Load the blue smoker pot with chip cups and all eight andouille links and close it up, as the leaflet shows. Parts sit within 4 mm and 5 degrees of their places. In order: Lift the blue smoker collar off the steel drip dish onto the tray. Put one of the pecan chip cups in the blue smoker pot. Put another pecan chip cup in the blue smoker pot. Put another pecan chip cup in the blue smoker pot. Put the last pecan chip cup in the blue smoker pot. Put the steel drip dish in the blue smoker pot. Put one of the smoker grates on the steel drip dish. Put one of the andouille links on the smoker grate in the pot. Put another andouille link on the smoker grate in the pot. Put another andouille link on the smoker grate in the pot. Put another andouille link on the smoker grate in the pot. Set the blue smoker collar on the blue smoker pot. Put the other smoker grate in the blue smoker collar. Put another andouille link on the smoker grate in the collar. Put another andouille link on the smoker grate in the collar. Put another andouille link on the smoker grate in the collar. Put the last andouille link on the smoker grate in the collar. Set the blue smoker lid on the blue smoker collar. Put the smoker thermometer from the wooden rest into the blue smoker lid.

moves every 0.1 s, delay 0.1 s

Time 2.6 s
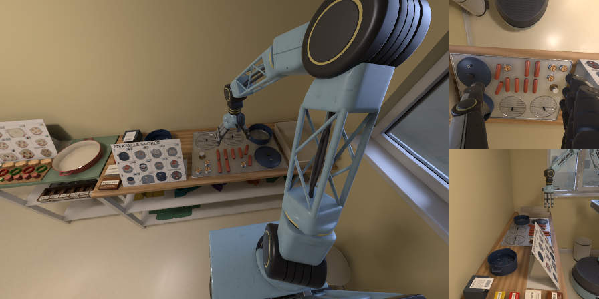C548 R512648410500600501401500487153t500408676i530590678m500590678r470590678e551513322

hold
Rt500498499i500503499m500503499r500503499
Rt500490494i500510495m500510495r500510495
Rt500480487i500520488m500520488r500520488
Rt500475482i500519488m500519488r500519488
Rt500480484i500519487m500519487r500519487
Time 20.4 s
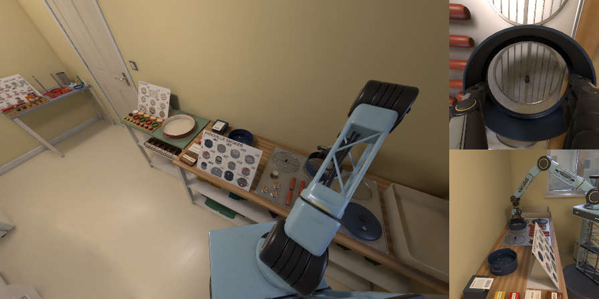C548 R671710404498600497546503589153t500415678i530594676m500595676r470593676e613558350

R500517499t500465480r500532480
R500513499i500521488r500532479
R500506500t500464479r500532479
Rt500463479r500532479
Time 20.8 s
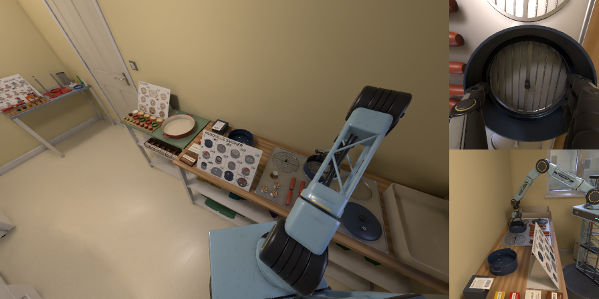C548 R671718404498600497546503589153t500416678i530595676m500595676r470594676e615563352

Rt500463479r500533479
Rt500463479
Rt500463478r500534478
Rt500463477i500522487
Rt500462477r500535477
hold
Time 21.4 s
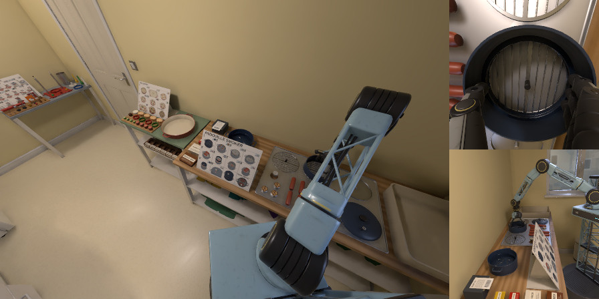C548 R671718404498600498546503589153t500415677i530594676m500595676r470593676e616564353

Rt500463479i500523487r500536476
hold
Ri500523486r500537475
Rt500462478i500523486
Rr500537475
Rt500462477i500524486
Rr500538474
hold
Rr500538474
Rr500538473
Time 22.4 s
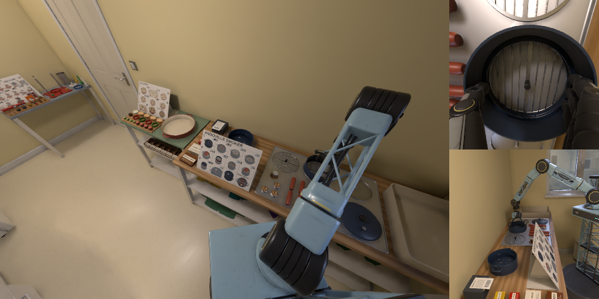C548 R671718404498600497546503589153t500416677i530595675m500595676r470594676e615564353

hold
Ri500524486
R500499500t500489495i500506497m500496502r500507494
R501499501t500499498i500497502m500492503r500494499
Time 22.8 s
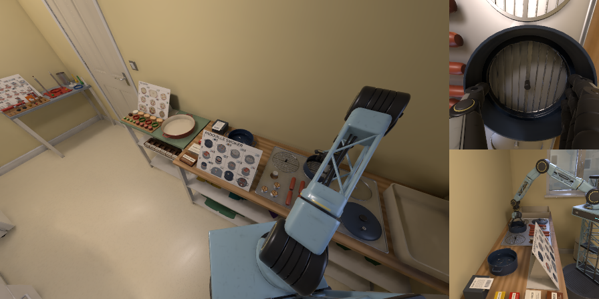C548 R671718404499600497546503589153t500416677i530595676m500595676r470594678e615564353

R501499502t500505498i500492502m500489502r500488500
R501499502t500509499i500490502m500489501r500490501
Rt500509500i500490501m500490500r500491501
R500499501t500507500i500491500m500491500r500492500
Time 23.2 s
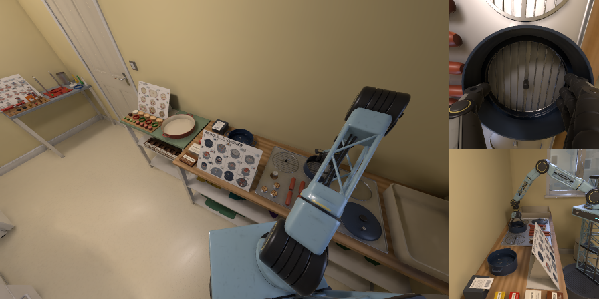C548 R672718405499600498546503589138t500421676i530585678m500582678r470582678e616564353

R500492501t500505500i500490500m500490500r500490500
R500479501t500504500i500490500m500490500r500489500
R499469498t500504500i500490500m500489500r500489500
R498464494500498500500t500505500i500489500m500489500r500489500
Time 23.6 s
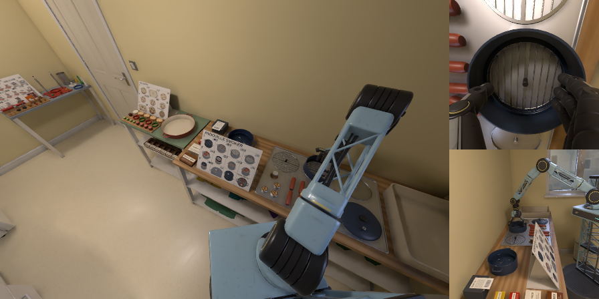C548 R672713405499600498546503589120t500427676i530573678m500570678r470570678e615562352

R494467485500494500500t500506500i500489500m500489500r500489500
R488475473500488499500t500507500i500489500m500489500r500489500
R483485462500483499500t500507500i500489500m500489500r500489500
R480493456500481499500t500508500i500488500m500488500r500488500
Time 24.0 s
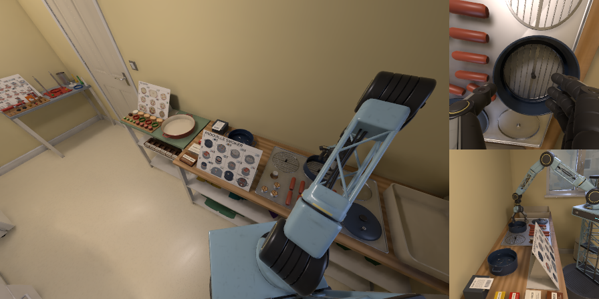C548 R669701398500600498535502594100t500433676i530560678m500557678r470557678e611550345

R480499454499480499500t500509500i500488500m500488500r500488500
R479503452499479499500t500510500i500488500m500488500r500488500
R479505453500479499500t500510500i500488500m500488500r500488500
R479506452500480499500t500510500i500488500m500488500r500489500
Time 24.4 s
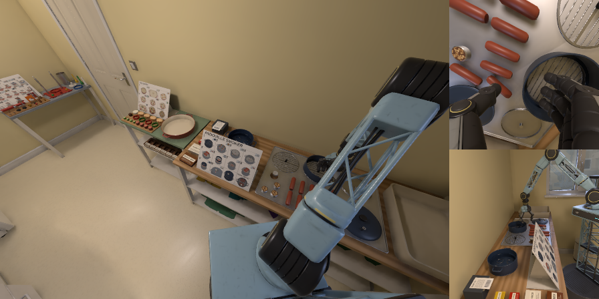C548 R660701379503600498507501600077t500443676i530545678m500542678r470543678e609540334

R479507452500480499500t500510500i500488500m500495500r500495500
R479508453500480500500t500510500i500495500m500495500r500495500
R479509453500480500500t500511500i500495500m500497500r500496500
R480510452501480499500t500512500
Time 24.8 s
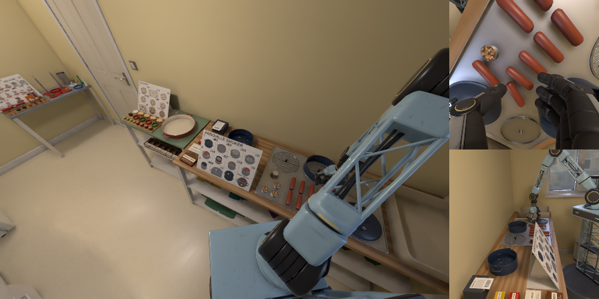C548 R652704360505600500478501598057t500454676i530534678m500534678r470534678e610533324

R479512453501479499500t500504499m500497499
R480512453501480500500t500513496i500492498m500492498r500492498
R481512456500481500500t500503500i500499500m500499500r500499500
R484510463500484500500t500501500
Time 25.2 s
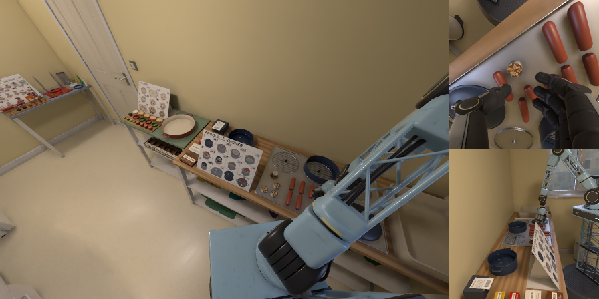C548 R644709340506600503451500587040t500465675i530529677m500528677r470529677e613530314

R488507475500489500500t500500501i500503501m500504501r500503501
R495503488500495500500
R499501497r500501500
Rr500501500
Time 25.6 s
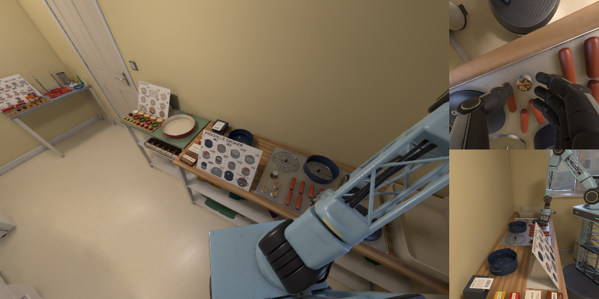C548 R640711332506600504440500580043t500466675i530531678m500531678r470531678e616530310

hold
R500501500
R500510500
R500521501
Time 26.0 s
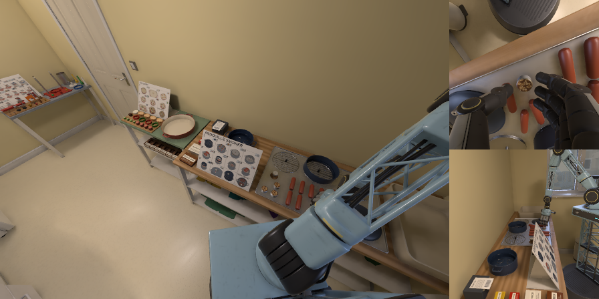C548 R640712332505600504440500580042t500466675i530531678m500531678r470531678e616530310

R500527501
R501526501
R500520500
R500514500
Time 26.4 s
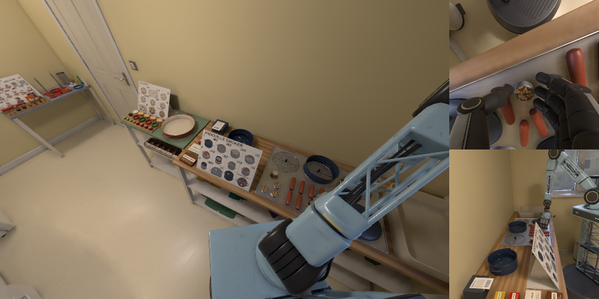C548 R640722332505600504440500580042t500466675i530531678m500531678r470531678e621538317

R500508500
hold
hold
R499501499t500502500i500497500m500497500r500497500
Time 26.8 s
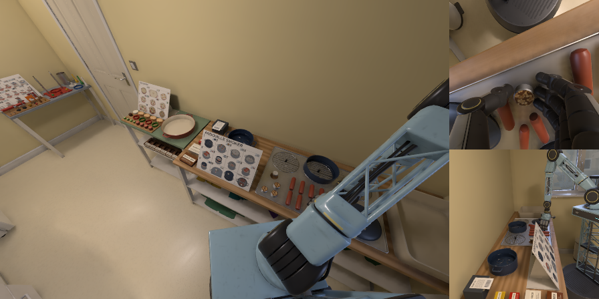C548 R640725332505600504440500580042t500466675i530531678m500531678r470531678e623541320

R498501499t500504500i500496500m500495500r500495500
Ri500496500r500495500
Rt500504500i500496500m500495500r500495500
Rt500504500i500496500
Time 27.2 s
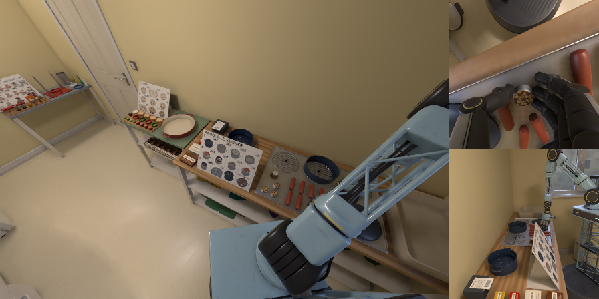C548 R640725332505600504440500580035t500469675i530528678m500527678r470527678e623541320

Rt500501500i500500501m500499500r500499500
Rt500504499i500499500m500498499r500498499
R500499500t500508497i500499499m500496498r500495498
R500489500i500498499
R499477500t500507498i500497500m500496499r500495499
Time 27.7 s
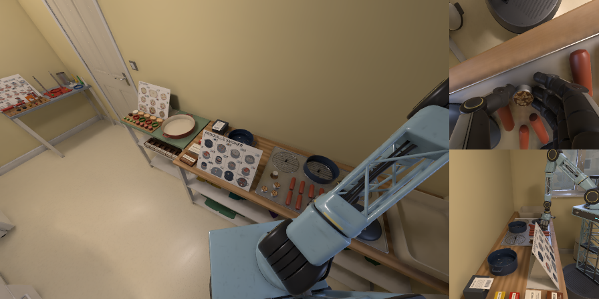C548 R640725332505600504440500580033t500470675i530526677m500526678r470526678e623541320

R498465502t500505499i500499500
R496461506500498500500
R489465517500495500500
R481473529500492500500t500507499i500499500
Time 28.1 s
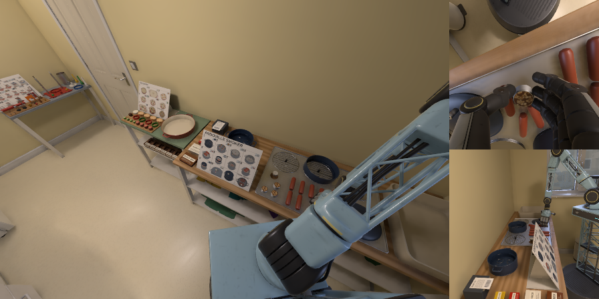C548 R639713333506600504439500579032t500471675i530524677m500526678r470526678e616531312

R473482541500489500500t500508498m500495499
R469489547500488500500r500494498
R467494549500487500500t500506498
R467498550500486500500t500505499i500501500m500496499r500495499
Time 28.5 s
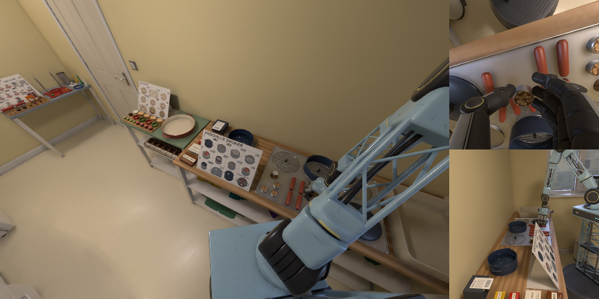C548 R629704348505600505429500570032t500471675i530523677m500526678r470526678e605525315

R467499550500486501500
R467499550500487501500
R467499550501487500500
R467499550501486500500
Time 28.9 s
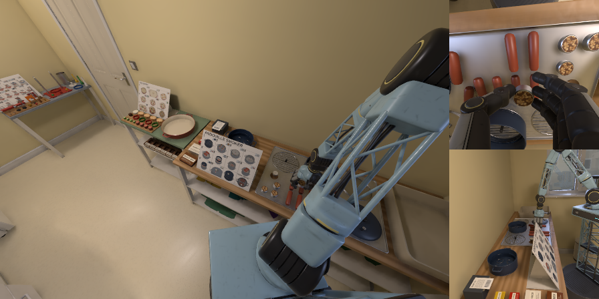C548 R616703368504600505417500556032t500471675i530524677m500526678r470526678e597527325

R467499550500486500500
R468499550500487500500
R466499550501487501500
R466499550501486501500
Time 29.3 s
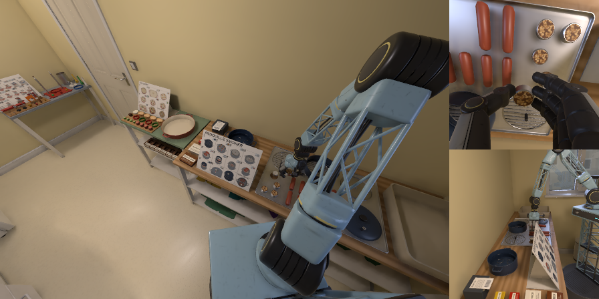C548 R602703388503600506408501539032t500471676i530524677m500526678r470526678e591530335

R468499549501486500500
R468499550500487500500
R466499550500487500500
R467499550501487500500
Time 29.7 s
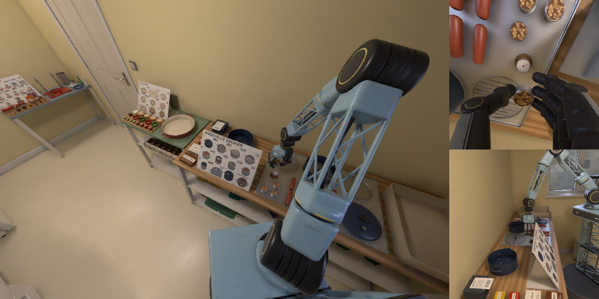C548 R589703409502600506402500520032t500471676i530524677m500526678r470526678e588535344

R467499549501486500500
R466499550501486501500
R468499550501487501500
R468499550501487500500
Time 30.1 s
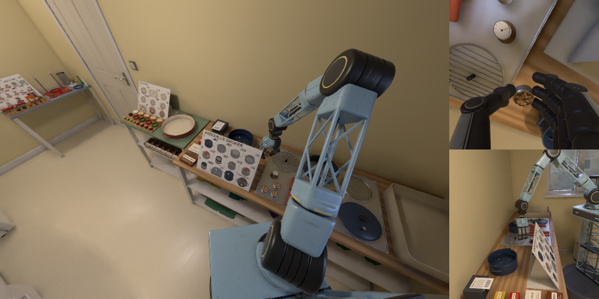C548 R575702429500600506400500501032t500471676i530524677m500526678r470526678e585542354

R467499549501486500500
R465499550501486500500
R467499550501487500500t500506498
R467499550501487500500t500505498
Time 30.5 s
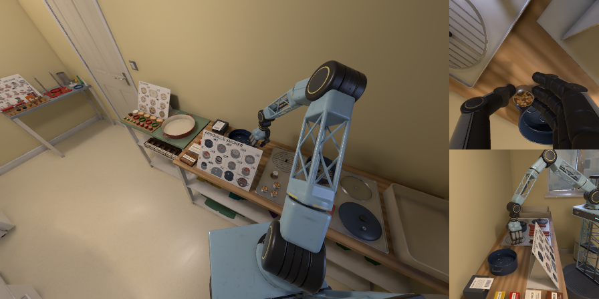C548 R561702449499600506402500482032t500471676i530524677m500526678r470526678e582553364

R467499550501487500500
R467499550501487500500
R467499550501487500500t500507498i500499500r500494498
R468499547501487500500t500508498m500495499
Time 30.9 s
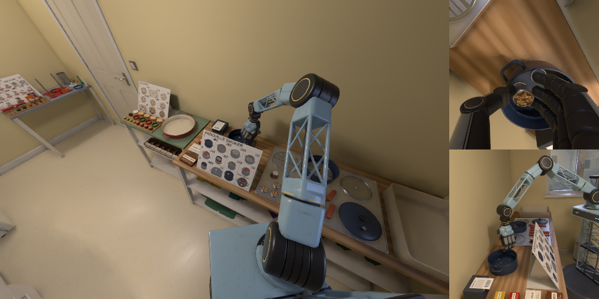C548 R548701470498600506407500464032t500471675i530524677m500526678r470526678e576566375

R473500541501489500500
R479500532501491500500i500499500r500493498
R489500518501495500500t500508498
R496499506t500507498r500494498
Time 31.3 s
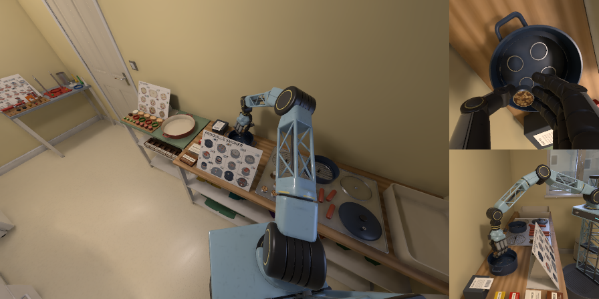C548 R536701486497600505414500450032t500472675i530523677m500526678r470526678e568581383

Rt500505499i500501500m500496499
hold
Rr500495499
R497501501500501500500
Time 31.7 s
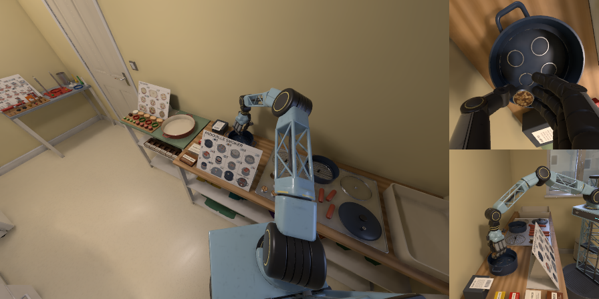C548 R535701488497600506414500448032t500471675i530523677m500526678r470526678e567582384

R490504503500503500500
R487512504500503500500
R492522502
R499531501
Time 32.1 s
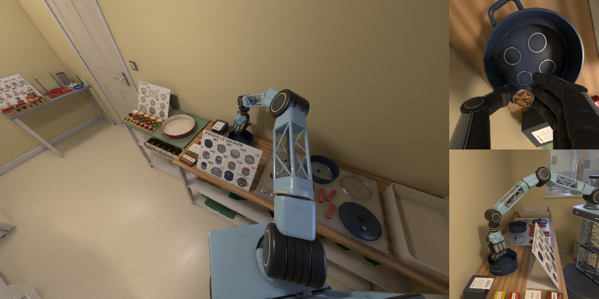C548 R532702489497600506413500451032t500471675i530524677m500526678r470526678e564584385

R501537500
R499537499
R499531499
R500522500
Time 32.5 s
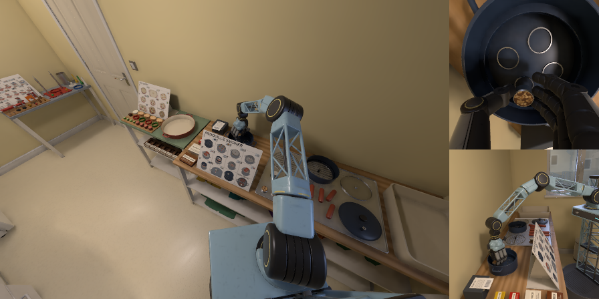C548 R532717489497600506413500451032t500471675i530524677m500526678r470526678e563592388

R501515500
R501509500
R500503500
R500502500
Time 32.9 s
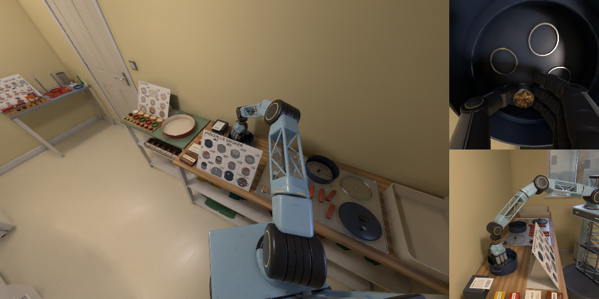C548 R532724489497600506413500451032t500471675i530524677m500526678r470526678e563597389

Rt500508498i500499500m500495499r500494498
Rr500493498
Rt500506499m500496500r500495499
Rt500502500m500499500r500498500
R501501499t500499500i500501500m500501500r500501500
R501500499i500502500
R501497500t500499500m500501500r500501500
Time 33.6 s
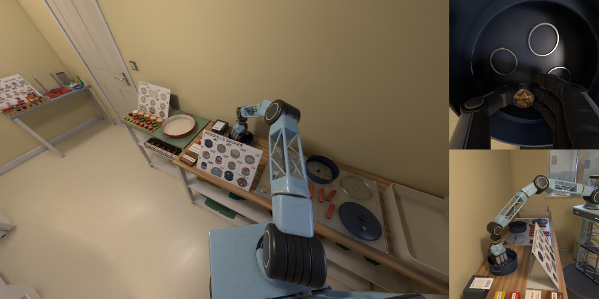C548 R532724489497600506413500451033t500471676i530523677m500526678r470527678e563597389

R500485500t500499500i500503500m500501500r500501500
R500472500t500498500m500502500r500502500
R500458500i500502500
R501453498500501500500t500499500i500503501m500502500r500502500
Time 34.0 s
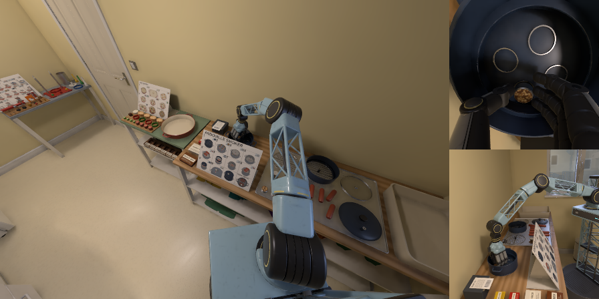C548 R532718489497600506413500451036t500469676i530526677m500528678r470528678e563593388

R505457493500503500500i500503501
R512467485499506500500i500503501
R523480473499511500500
R532488463499516500500
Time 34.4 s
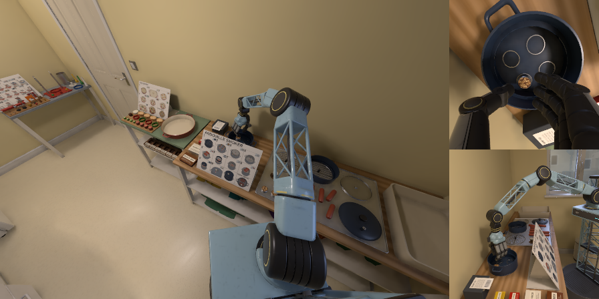C548 R534702486497600507411501455039t500468676i530529678m500530678r470530678e566579383

R538496456500518500500
R539501455500519500500
R539506454499519500500
R539506455499519500500
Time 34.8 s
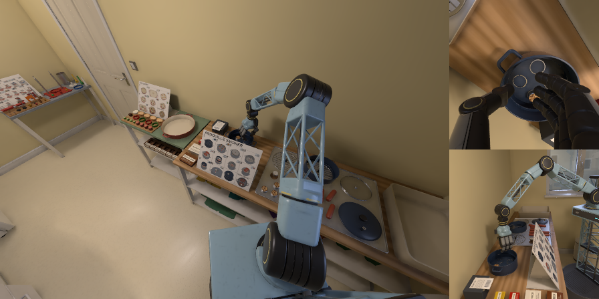C548 R548700470499600508403501477039t500468676i530529678m500530678r470530678e573563374

R539506454499519500500
R538506453499519500500
R536507452499519500500
R534507452499519500500
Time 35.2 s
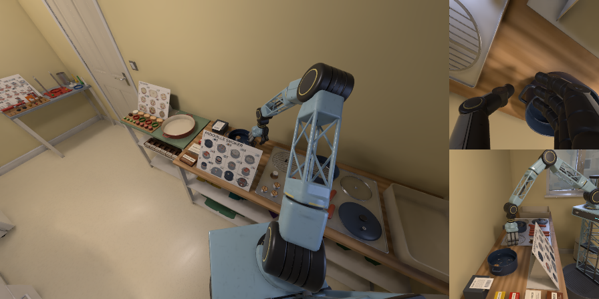C548 R564702451500600507400500504039t500468676i530529678m500530678r470530678e577552365

R533507450499519500500
R531507449499520500500
R527507447499520500500
R523507446500520500500
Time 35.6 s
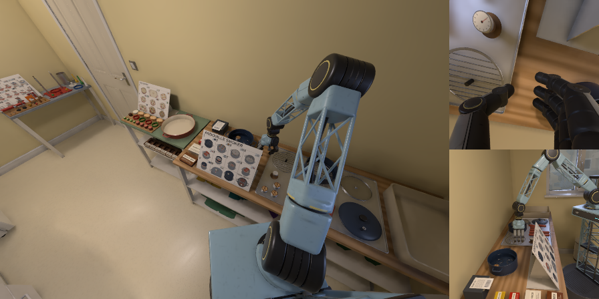C548 R578705431502600507405500531039t500468676i530529678m500530678r470530678e580544357

R520506444500519499500
R516506442499519499500
R511506441499519500500
R507507441499519500500
